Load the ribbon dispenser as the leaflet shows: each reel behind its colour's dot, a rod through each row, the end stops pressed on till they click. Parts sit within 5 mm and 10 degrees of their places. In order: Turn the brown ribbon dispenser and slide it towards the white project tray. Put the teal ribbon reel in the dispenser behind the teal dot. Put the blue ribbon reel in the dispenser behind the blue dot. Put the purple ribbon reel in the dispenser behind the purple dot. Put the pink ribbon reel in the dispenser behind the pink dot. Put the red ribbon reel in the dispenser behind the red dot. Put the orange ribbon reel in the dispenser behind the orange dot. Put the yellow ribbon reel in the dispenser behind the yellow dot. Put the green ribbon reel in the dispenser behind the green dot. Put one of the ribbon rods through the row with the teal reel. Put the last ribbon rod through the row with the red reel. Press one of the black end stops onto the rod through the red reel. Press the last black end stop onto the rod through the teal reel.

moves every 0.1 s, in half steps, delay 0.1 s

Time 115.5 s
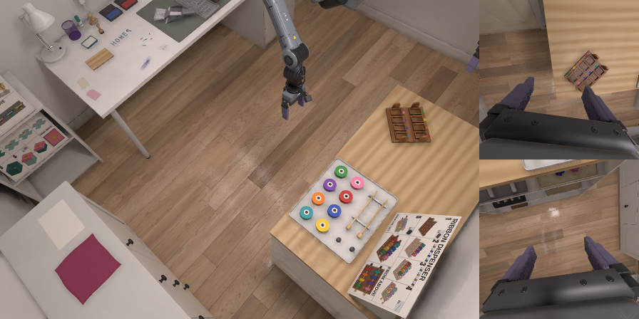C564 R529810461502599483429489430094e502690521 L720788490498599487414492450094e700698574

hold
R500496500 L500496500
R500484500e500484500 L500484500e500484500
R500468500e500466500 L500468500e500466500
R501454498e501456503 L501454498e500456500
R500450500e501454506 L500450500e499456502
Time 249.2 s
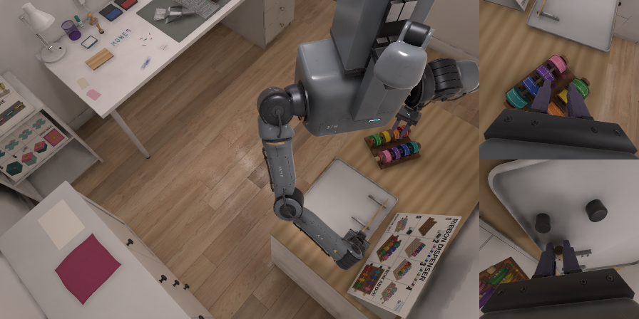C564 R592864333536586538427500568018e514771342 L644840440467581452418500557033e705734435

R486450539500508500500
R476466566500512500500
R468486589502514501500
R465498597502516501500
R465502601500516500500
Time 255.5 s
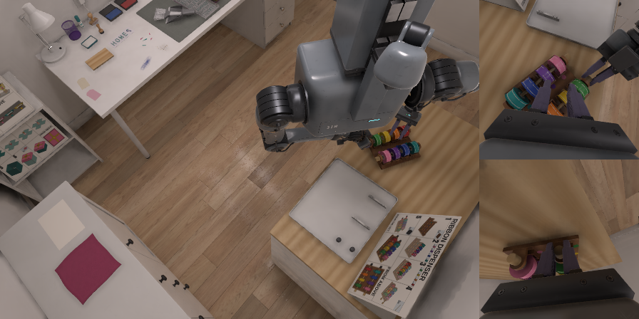C564 R618861443550585515472500596018e506790417 L644840439467581452418500557033e705734434

L496500447500498500500
L492502421499496502500
L492502402
L492500395500496500500
L493500393500496500500
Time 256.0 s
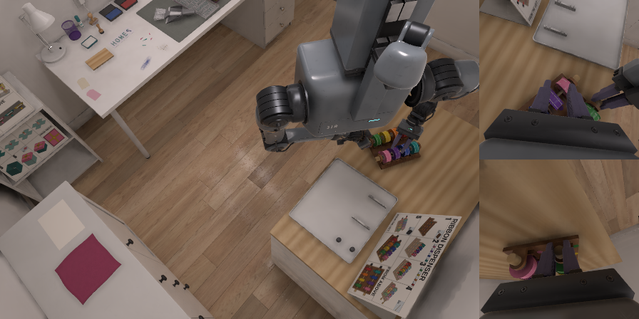C564 R618861443550586515472500596018e506790417 L642841420467581451417500555033e707729430

L493502390
L496502390500496500500
L493502393
L490502395500496500500
L479504400
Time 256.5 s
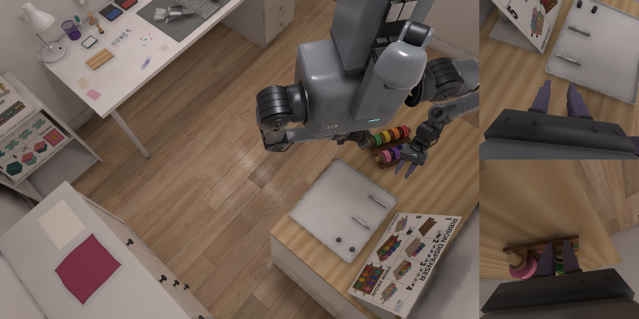C564 R618861443550586515472500596018e506790417 L640841389469581450415500552033e709726425

L463506411500496500500
L439506425499496502500
L423508435499496502500e478570469
L413508439500496500500
L411508439498496499500
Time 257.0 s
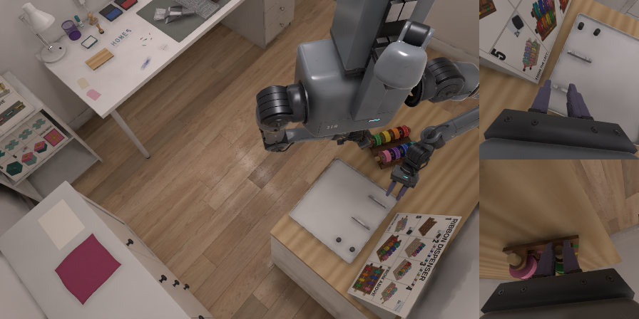C564 R618861443550586515472500596018e506790417 L625843367471580448413500549033e705739418

L411510442498496499500
L412510440500496500500
L411510439500494500500
L411510439500494500500
L411510439500496500500
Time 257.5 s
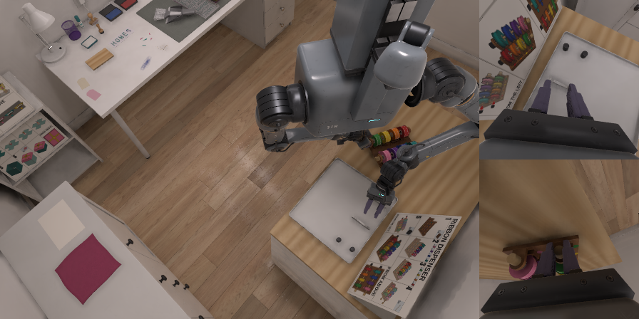C564 R618861443550586515472500596018e506790417 L599846350473580446411500545033e692762408

L413512439499496502500
L416518443499496502500
L421522446500496500500
L435524457
L451522468
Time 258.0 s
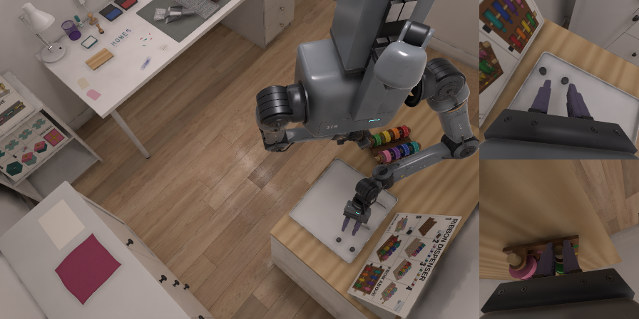C564 R618861443550586515472500596018e506790417 L576851334475579445409500541033e671778396

L473514482
L487506494
hold
hold
hold
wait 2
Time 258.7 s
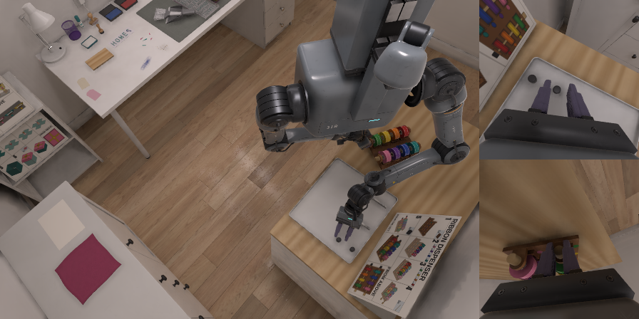C564 R618861443550586515472500596018e506790417 L570854330475580445409500541033e663781393

hold
hold
L502500501
hold
L502500501
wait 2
L499506497
L499512497
L497526493497498501500
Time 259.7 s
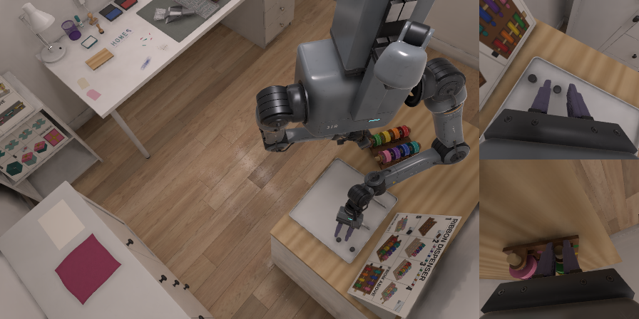C564 R618861443550586515472500596018e506790417 L570855330475580445409500541033e663781393

L497538491
L498540492500500500500
L500534493500500500467
L499524497
L498512499
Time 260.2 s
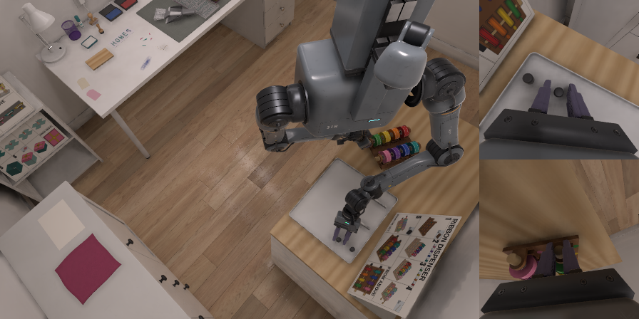C564 R618861443550586515472500596018e506790417 L570864328475579444409500540033e659783392

hold
hold
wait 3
L502498501
L502492501502500501500
L500474500502498504500
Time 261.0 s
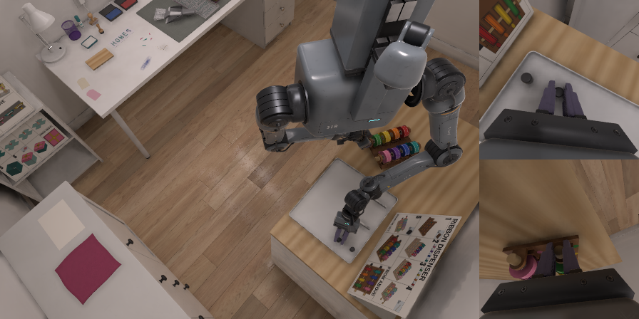C564 R618861443550586515472500596018e506790417 L570865328475579444409500541019e658783392

L503456499503494507500
L510444507505490510500
L522438514507488514500
L539446525510484518500
L555462536512480522500
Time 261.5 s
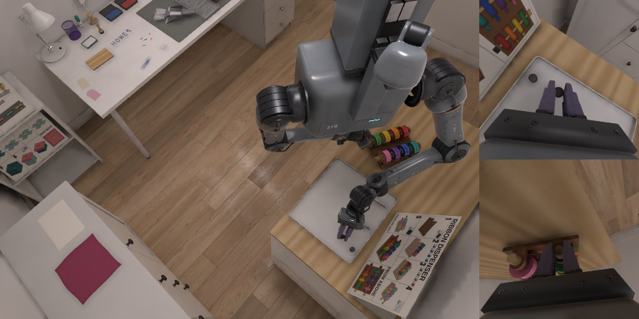C564 R618861443550585515472500596018e506790417 L572852330472579445406491534019e665781395

L570480546512478525500
L577490550512478525500
L580492553514478526500
L580492553516478527500
L583494552517476525500
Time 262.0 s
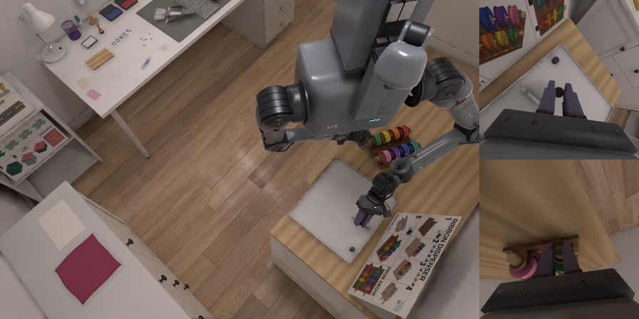C564 R618861443550585515472500596018e506790417 L591846342465578449407466512019e685769409

L581494551517476525500
L580492553517478525500
L582492554518478524500
L582494554518478524500
L580492553518478524500
